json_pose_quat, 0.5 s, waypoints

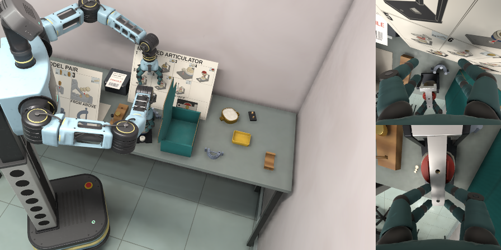R 452 -29 919, -5 4 -100, 98 -20 -5, 21, tips 19 -19 130, 19 18 130, -19 18 130, -19 -19 131. L 535 192 991, 1 -1 -100, 98 -20 1, 72, tips 19 44 131, 19 -45 131, -19 -45 131, -19 44 131. Base. Camera 264 -1050 2193, 24 59 -77, 96 -28 8
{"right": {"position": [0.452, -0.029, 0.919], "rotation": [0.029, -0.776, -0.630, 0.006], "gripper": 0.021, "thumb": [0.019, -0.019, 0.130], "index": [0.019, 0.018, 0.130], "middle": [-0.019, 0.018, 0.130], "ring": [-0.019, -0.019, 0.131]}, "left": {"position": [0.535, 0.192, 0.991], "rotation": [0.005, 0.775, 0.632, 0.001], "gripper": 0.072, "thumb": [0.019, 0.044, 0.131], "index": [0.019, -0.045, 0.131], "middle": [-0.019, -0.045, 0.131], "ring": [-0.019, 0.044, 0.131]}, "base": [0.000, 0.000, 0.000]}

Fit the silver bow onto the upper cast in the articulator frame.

{"right": {"rotation": [0.025, -0.776, -0.630, 0.012], "gripper": 0.039, "thumb": [0.019, -0.028, 0.130], "index": [0.019, 0.027, 0.130], "middle": [-0.019, 0.027, 0.130], "ring": [-0.019, -0.027, 0.131]}, "left": {"position": [0.534, 0.192, 0.991], "index": [0.019, -0.044, 0.131], "middle": [-0.019, -0.044, 0.131]}}
